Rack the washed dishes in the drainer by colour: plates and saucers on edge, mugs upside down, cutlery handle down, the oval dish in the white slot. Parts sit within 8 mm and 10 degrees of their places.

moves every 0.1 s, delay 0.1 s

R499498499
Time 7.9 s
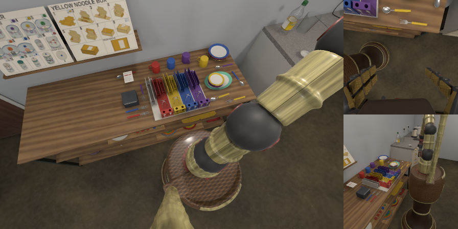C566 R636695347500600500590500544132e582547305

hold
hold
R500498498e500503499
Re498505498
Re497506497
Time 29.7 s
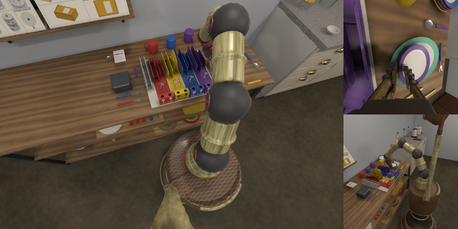C567 R578698441548586514583450525018e541570351

hold
hold
hold
R499497499
hold
hold
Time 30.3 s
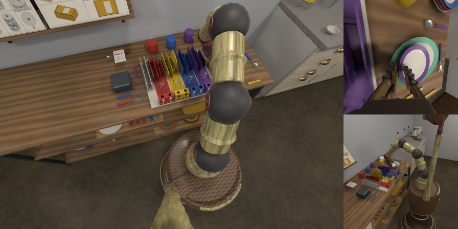C567 R578698441548586514583450525018e541570351

R500498499
hold
R500498499500500500482
hold
hold
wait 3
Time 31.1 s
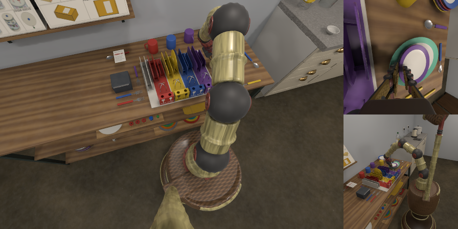C567 R578697442548586514583449525012e541570351

hold
hold
R500494499
R502484499500500502500
R505472499
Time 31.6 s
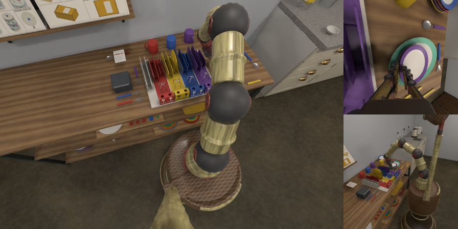C567 R578695442550585515582448524010e541569350

R509463500
R513458501
R515457502
R511458504499501505500
R502461506497501510500
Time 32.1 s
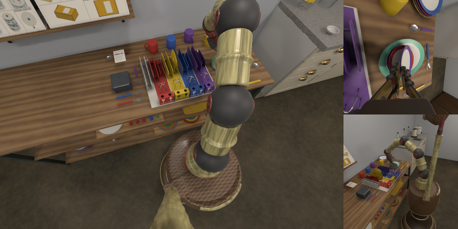C567 R584677443548586515583450525003e544560344

R494464507496501514500
R488467508495500516500
R483469509495500517500
R479471509495500517500
R475474508495500518500
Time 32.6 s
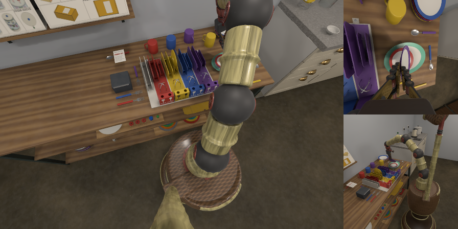C567 R579661447524597506593475527003e548558345

R473476507495500518500
R472477506495500518500
R471479505495500518500
R469483504495500518500
R467488503495500518500
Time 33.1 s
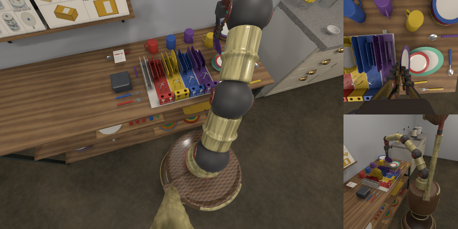C567 R566652451497600498596504527003e551562350

R470497502495500517500
R477509501496500515500
R486514499497500511500
R494508498499500506500
hold
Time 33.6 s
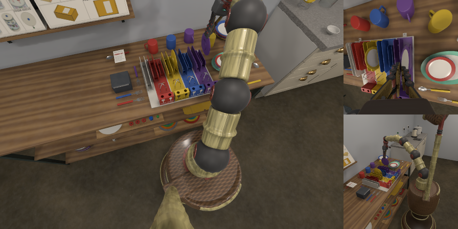C567 R554653452471595490591531526003e554570356

hold
hold
hold
hold
R499499498
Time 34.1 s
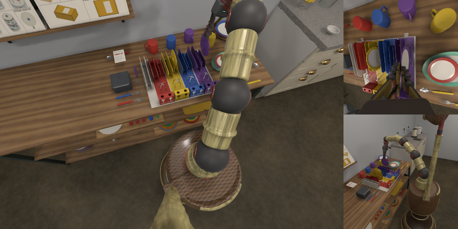C567 R553653452469595490591532526003e555570357

R499499498
hold
hold
R498506499499499501500
R497515499499499502500
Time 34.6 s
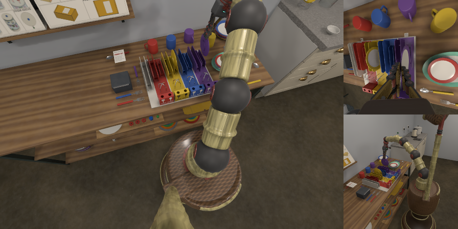C567 R553654452469594490591533527003e555571357

R500524500
R504525500500500501500
R504525499
R501523498
R499517498
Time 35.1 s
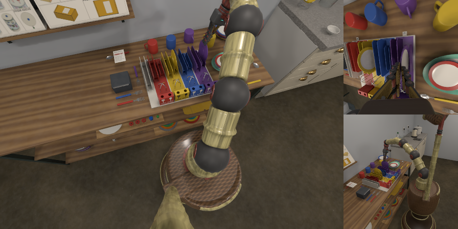C567 R554668453467594488590535527003e556577360

R498510498
R498503498
hold
hold
hold
hold
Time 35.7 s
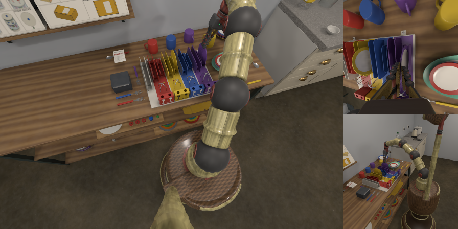C567 R553671453467594489590535527003e556578361

hold
hold
R500497498
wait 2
R499497499
hold
R499498499500500500512
R500498498
hold
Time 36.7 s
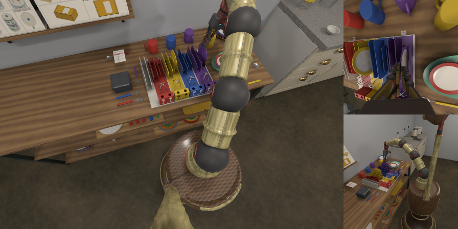C567 R553671453467594489590535527003e556578361

hold
hold
hold
hold
hold
R501492499501500499500
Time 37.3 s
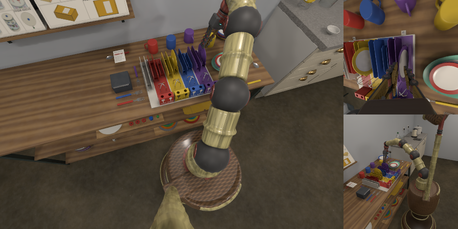C567 R553671453467594489590535527018e556578361

R506481500
R512478501503501495500
R519488500505502489500
R521502499507502485500
R523511500508502483500
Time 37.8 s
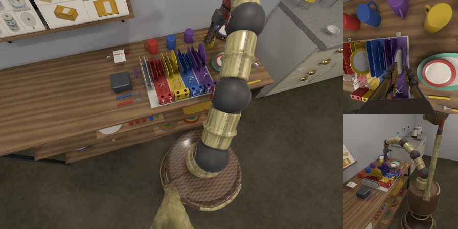C567 R559666453476597494593524527018e555573358

R526517499508501483500
R530520497508500482500
R532520493506500482500
R533520487505500481500
R524524481503500481500
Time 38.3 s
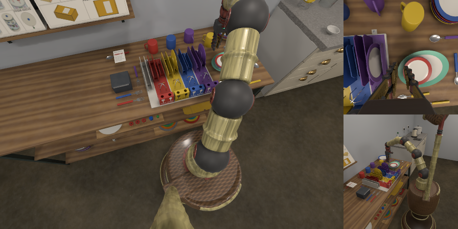C567 R574675453506600507596493527018e552567352

R508528474502500480500
R494531473502500481500
R488531475502500483500
R490525482502499487500
R495513491
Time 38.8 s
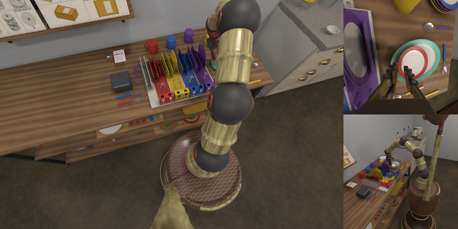C567 R576691441537592511588461526018e544565349

hold
hold
R500498498
hold
R500499498
R502507499
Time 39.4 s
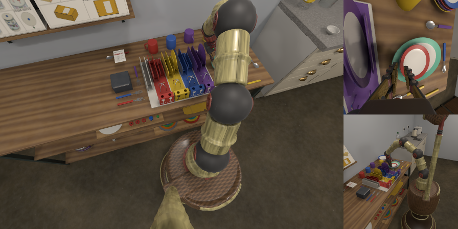C567 R576692441539591512588459526018e543566348

R505515500500501500500
R506517501
R505513502
R505506501
R506501500
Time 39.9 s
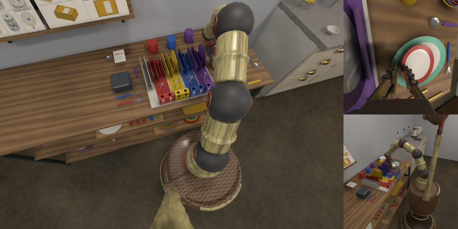C567 R578699441539591511588460525018e544570351

R510501500
R514502503
R516501504
R516499503
R516499503
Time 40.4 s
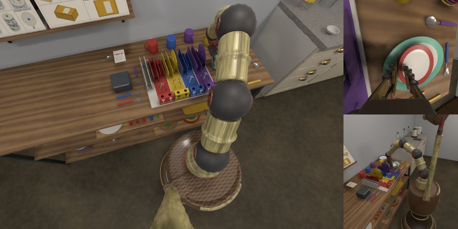C567 R585700444539591511588460526018e548572353

R515498502
R507494500
R499489498
R493485498
R491486497
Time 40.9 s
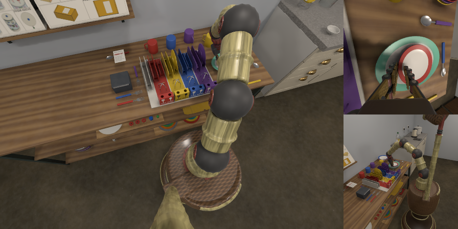C567 R588698444539591511588460526018e549572353

R494492497
hold
hold
hold
R500503500
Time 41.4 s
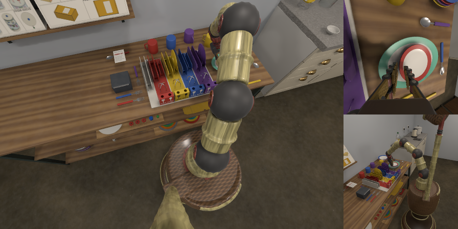C567 R586696444539591511588460526018e548570352

R500508500500499499500
R501510500
R501507500
R498503498
R495500496
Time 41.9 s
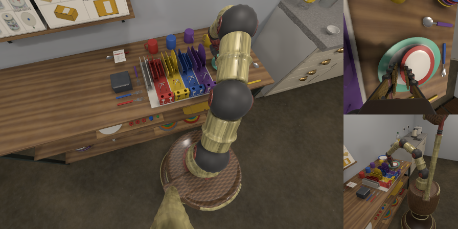C567 R586700444540591512587459526018e548573353

R492499496
R493498497
R497495498
R503492500
R506495500
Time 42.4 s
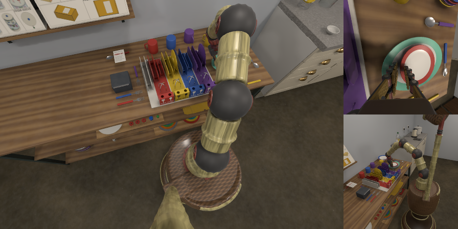C567 R584699444540591512587459526018e547572353

R506501500
R503503500
hold
hold
R499498498
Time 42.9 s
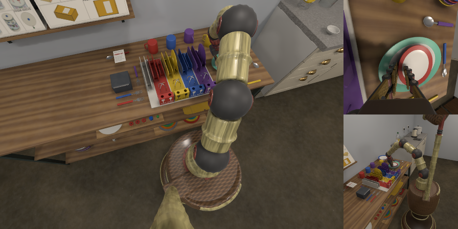C567 R586700444539591511587459526018e548573353

R499498498500500500482
hold
R500498499
hold
hold
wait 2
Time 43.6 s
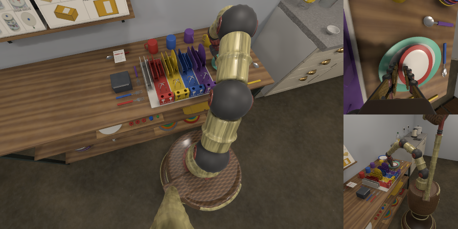C567 R586700444540591511587459526016e548572353

hold
hold
hold
R500499498500500502500
R502489499
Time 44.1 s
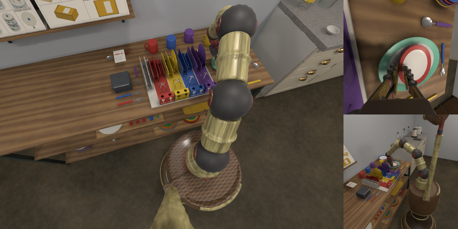C566 R586699445541590512587457526013e548572353

R504476499
R510463501
R515457502
R518453503
R515452503
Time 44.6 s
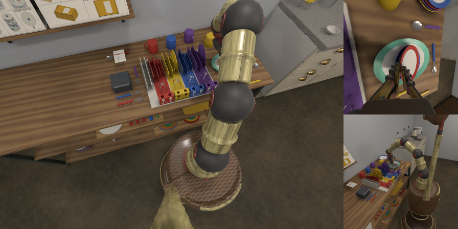C567 R591684446540591512587458526004e550565348

R499453500
R479455495
R464457491
R459457490
R458458491
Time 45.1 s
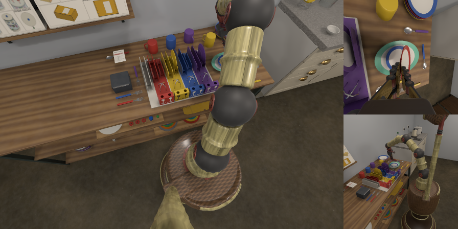C567 R584663444539591512587459526003e544554340

R458459491
R457460490500501502500
R456461490500501503500
R454463489500502506500
R452466489500502508500
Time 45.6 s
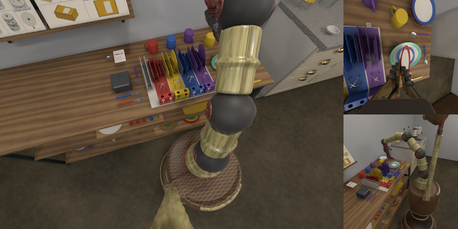C567 R562643440537592512589461525003e536546330

R450469489500502510500
R448472488500502511500
R447475487501501512500
R446478487501500512500
R444481487501500513500
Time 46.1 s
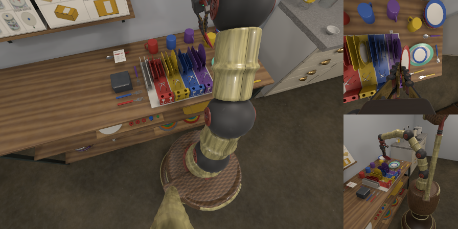C567 R539631434522597511594476523003e533541324

R443485487501500514500
R443489487502498515500
R443492487502497516500
R442498488502497516500
R443506490502496517500
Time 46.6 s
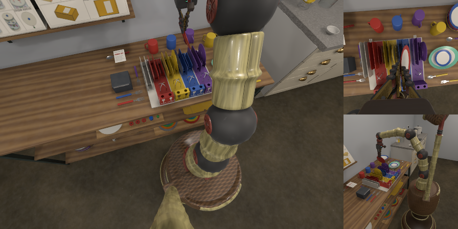C566 R508625428496599514597501525003e529537316

R448519493502495517500
R456531496502495518500
R466542499502495517500
R476548502502496514500
R485549503501497509500
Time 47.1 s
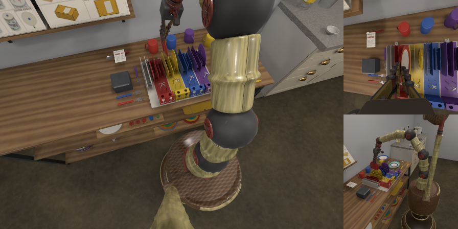C566 R485639425467593515590527533003e528540319

R491544502
R496527500
hold
hold
hold
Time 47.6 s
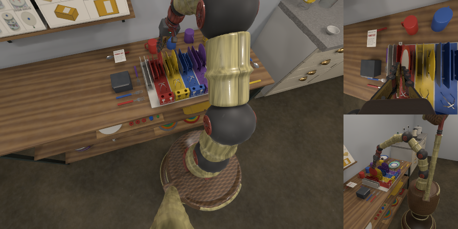C567 R481654426462591515588532535003e527544323

hold
hold
R501499501
R501499501
R501499500
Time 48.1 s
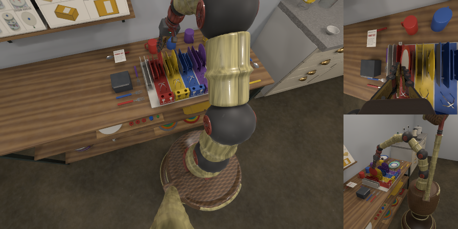C566 R482654426462591515588531535003e527544324

hold
hold
R500506498499500501500
R500515498
R502525499499499501500
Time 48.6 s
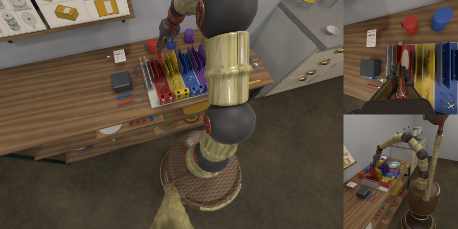C566 R481656426461591514588532535003e527545325

R505526501
R505526500
R502522499
R500517498
R499512498
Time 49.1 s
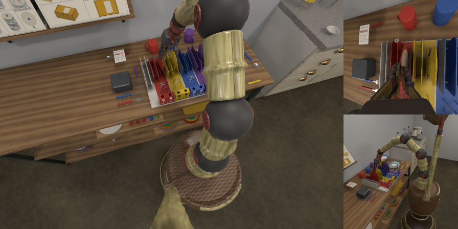C566 R483670426460591513587533535003e526550331

R499504499
hold
hold
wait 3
R500498498
hold
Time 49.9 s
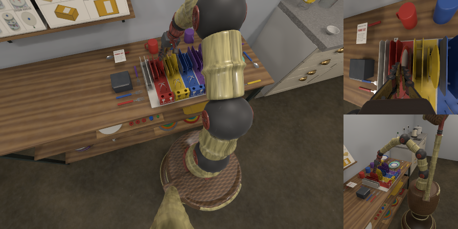C566 R482672426461591513588533535003e526551331

hold
hold
R501498499500500500512
hold
hold
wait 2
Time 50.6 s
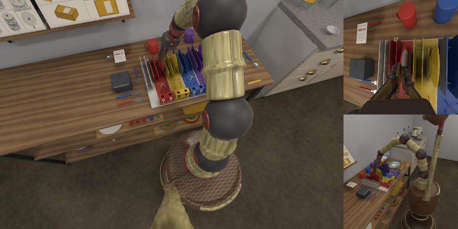C566 R482672426461591513588533535008e526551331

hold
hold
hold
R502494498
R505486496
R508479496
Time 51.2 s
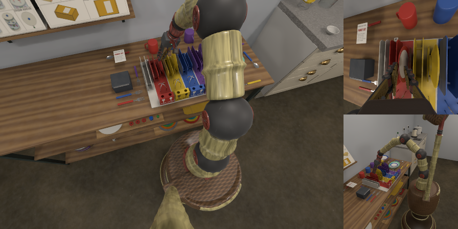C566 R483671426461591513588533535018e526550331

R509478496
R507483497
R504491498500500500500
R501497499
hold
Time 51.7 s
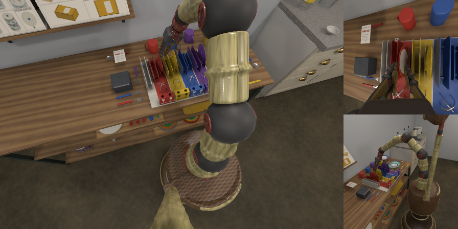C566 R486664425460591513587533535018e528547327

hold
R492494511503497499540
R484492524507493497540
R478497538509490496540
R477507545510488495540
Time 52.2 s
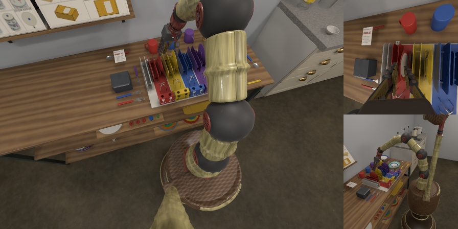C566 R481662432462591516586528543018e525550332

R480513550510488495540
R484516550510488495540
R488516550510488496540
R489517550509487496540
R489518550508487495540
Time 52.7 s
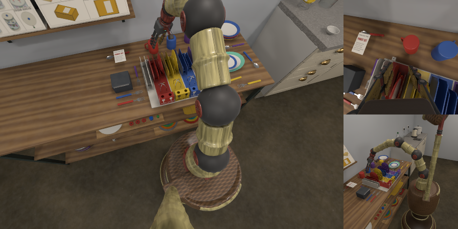C567 R473669454465591522577515562051e520562345

R488519549508488495534
R486521543507489496500
R485522535505490497500
R490514520503494498500
R496505507
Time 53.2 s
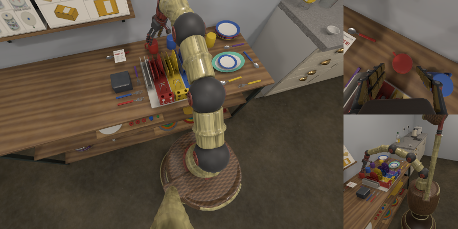C567 R466681478468592524562502579094e514588364

R500496499502500500500
R501496497
R501500498
R500510498500501500500
R500518498501502500500
